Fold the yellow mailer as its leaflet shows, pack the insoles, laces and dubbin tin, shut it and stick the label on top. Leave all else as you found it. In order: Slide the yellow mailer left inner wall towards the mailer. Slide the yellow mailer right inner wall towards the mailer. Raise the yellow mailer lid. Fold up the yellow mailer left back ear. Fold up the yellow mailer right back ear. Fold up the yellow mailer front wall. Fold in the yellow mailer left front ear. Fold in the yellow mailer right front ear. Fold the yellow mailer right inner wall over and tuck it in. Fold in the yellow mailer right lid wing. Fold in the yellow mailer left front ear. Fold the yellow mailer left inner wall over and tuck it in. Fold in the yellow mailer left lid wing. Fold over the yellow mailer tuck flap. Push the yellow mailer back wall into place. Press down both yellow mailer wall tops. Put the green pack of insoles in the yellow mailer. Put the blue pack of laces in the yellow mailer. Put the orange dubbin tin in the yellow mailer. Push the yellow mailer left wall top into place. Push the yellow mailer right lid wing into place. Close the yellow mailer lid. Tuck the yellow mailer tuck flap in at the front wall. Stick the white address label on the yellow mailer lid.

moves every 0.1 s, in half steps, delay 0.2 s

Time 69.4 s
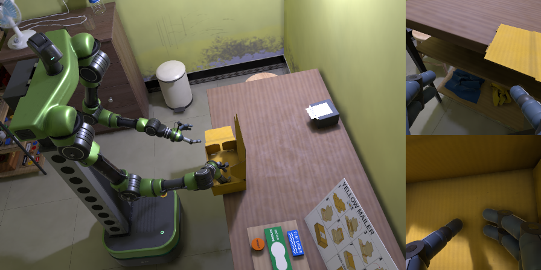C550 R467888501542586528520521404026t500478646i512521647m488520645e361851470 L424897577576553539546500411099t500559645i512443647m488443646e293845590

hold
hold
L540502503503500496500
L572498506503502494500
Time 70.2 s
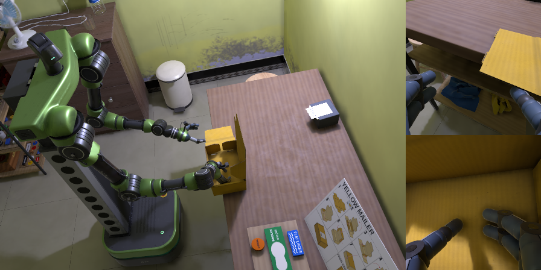C550 R467888501542586528520521404026t500478646i512521647m488519645e361851470 L435894579579551534540499408099t500559645i512443647m488443646e300848585

L533444509483556494500
L542454502479564496500
L546462500478570498500
L547466499480570502500
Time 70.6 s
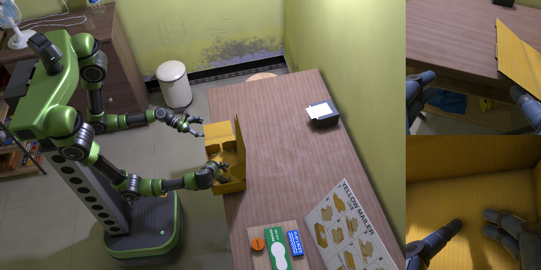C550 R467888501543586528520521404026t500478646i512521647m488520645e361851470 L439886580586550506513490401098t500558645i512442647m488443646e306850575

L542456486482560512500
L539444467487542526500
L532428443497514543500
L527420425509488552500t500501500
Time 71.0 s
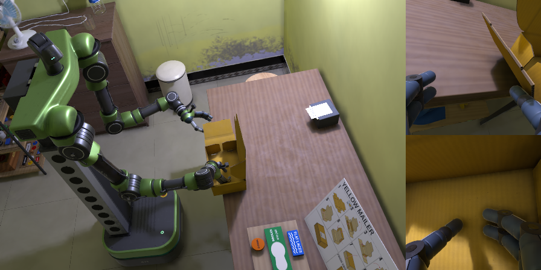C550 R467888501542586527520521404026t500478646i512521647m488520645e361851470 L447878577580553470478479405098t500558645i512442647m488443647e326854578

L526428424514476550500
L526442431515476540500
L528456439511480533500
L528464443511482528500
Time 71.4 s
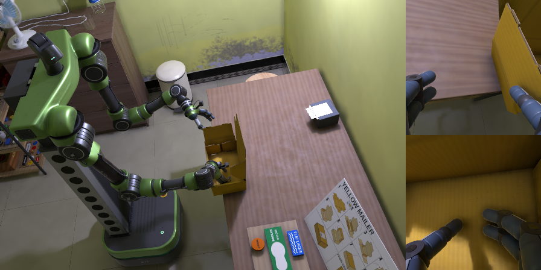C550 R467888501542586527520521404026t500478646i512521647m488520645e361851470 L451865564562576482494481402098t500558646i512442647m488443647e336854581

L521476459506488519500
hold
hold
Rm500533505 Lt500502500
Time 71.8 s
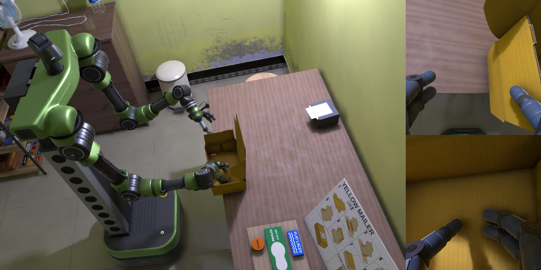C550 R467888501542586527520521404026t500478646i512521647m488519645e361851470 L454861558554583489503485401098t500558646i512442647m488443647e345853581

L501502497500500500500
L501502497
hold
hold
hold
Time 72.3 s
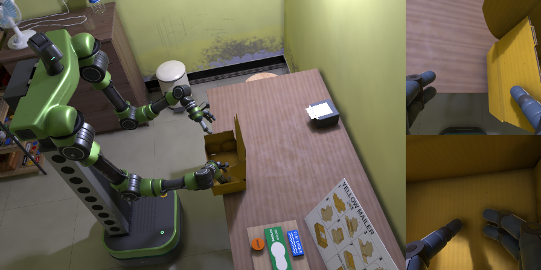C550 R467888501542586527520521404026t500478646i512521647m488520645e361851470 L454861558554583489503485401099t500559646i512442647m488443647e345853581

Rm500532505 L503502498
L503504498t500500499
hold
L503502498
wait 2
Lt500501500
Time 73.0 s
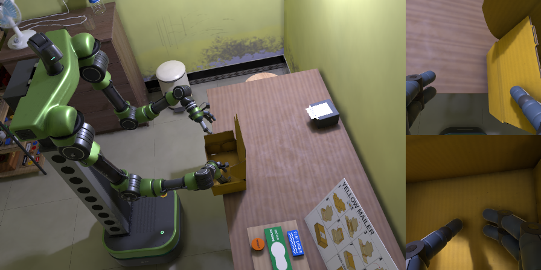C550 R467888501542586527520521404026t500478646i512521647m488519645e361851470 L454862558554583489503485401098t500558645i512442647m488443647e345853581

L504500491t500492500i500507500m500507500
L511500471t500486501i500512500m500512500
L518500451501500502500t500487500i500512500m500512500
L522504442503498505500t500487500i500512500m500512500
L524510441505498504500t500488500i500512500m500512500
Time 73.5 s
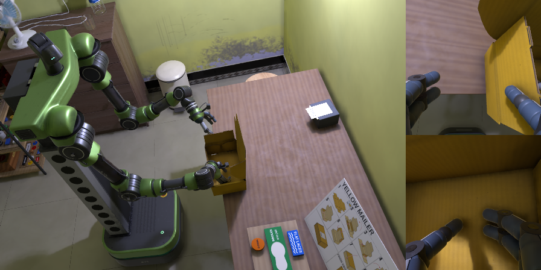C550 R467888501542586527520521404026t500478646i512521647m488519645e361851470 L456862553554584489503485401074t500545645i512454647m488454646e347853580

L523522443506496506500t500488500i500512500m500512500
L522532444506496503500t500488500i500512500m500512500
L522544449507496501500t500496500i500512500m500512500
L520552454510494497500t500496501i500511500m500511500
